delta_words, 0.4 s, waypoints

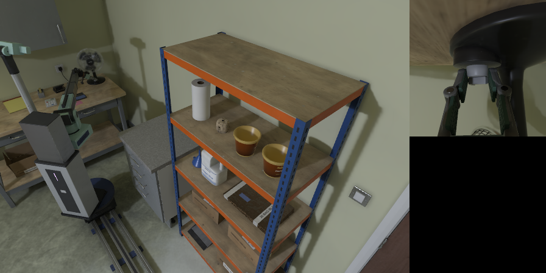R -1261 1328 2751, 54 63 56, -72 0 69, 31. Base. Camera 1386, 0 62 79, 100 0 0

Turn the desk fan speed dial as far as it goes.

R down 1 tipaway 0 open 22 B500500500
